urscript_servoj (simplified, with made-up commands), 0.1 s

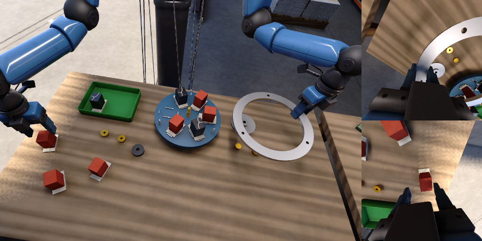R joints 28 21 72 0 -93 -37, 507 -444 97, 0 1 -100, 15 -99 -1, 60. L joints 29 17 92 0 -109 -9, 479 436 176, 0 0 -100, 33 -94 0, 29. Torso joints 825. Base. Camera 838 -37 673, -54 9 -83, 4 100 8
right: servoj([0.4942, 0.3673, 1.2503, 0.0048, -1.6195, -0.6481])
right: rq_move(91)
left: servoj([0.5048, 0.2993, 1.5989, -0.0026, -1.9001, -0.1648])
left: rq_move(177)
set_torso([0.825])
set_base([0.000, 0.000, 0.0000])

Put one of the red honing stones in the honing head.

right: servoj([0.5111, 0.3967, 1.1853, -0.0002, -1.5854, -0.6181])
left: servoj([0.5149, 0.3007, 1.6018, 0.0185, -1.9073, -0.1678])
left: rq_move(207)
set_base([0.000, 0.000, -0.0003])
